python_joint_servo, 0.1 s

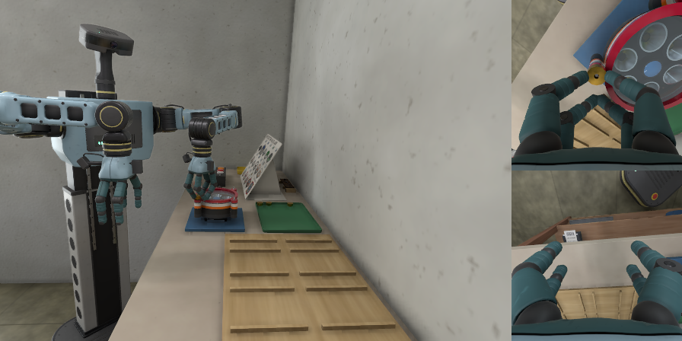R joints 103 41 -99 95 -81 87 102, 501 -163 162, 2 0 -100, -66 75 -1, 87, tips 19 -52 131, 19 52 131, -19 52 131, -19 -52 131. L joints 98 41 -99 108 -86 85 159, 443 126 122, 0 0 -100, -3 100 0, 17, tips 19 16 130, 19 -17 130, -19 -3 130, -19 6 130. Torso joints 704. Base. Camera 1146 -446 422, -62 75 -23, 76 65 5
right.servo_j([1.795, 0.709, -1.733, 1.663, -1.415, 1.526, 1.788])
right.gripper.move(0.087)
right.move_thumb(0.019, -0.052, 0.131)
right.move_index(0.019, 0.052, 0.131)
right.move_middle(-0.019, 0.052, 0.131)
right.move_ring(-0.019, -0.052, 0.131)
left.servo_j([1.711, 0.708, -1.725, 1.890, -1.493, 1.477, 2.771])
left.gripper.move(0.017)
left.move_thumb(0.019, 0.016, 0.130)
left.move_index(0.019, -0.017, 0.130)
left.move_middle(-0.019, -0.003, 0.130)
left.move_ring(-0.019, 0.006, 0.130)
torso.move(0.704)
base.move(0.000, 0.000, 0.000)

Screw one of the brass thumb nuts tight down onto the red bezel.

right.servo_j([1.795, 0.710, -1.733, 1.664, -1.415, 1.526, 1.789])
right.gripper.move(0.088)
right.move_ring(-0.019, -0.052, 0.132)
left.servo_j([1.704, 0.697, -1.717, 1.889, -1.495, 1.480, 2.557])
left.gripper.move(0.002)
left.move_thumb(0.019, -0.014, 0.112)
left.move_index(0.019, 0.027, 0.098)
left.move_middle(-0.019, 0.036, 0.093)
left.move_ring(-0.019, -0.034, 0.095)
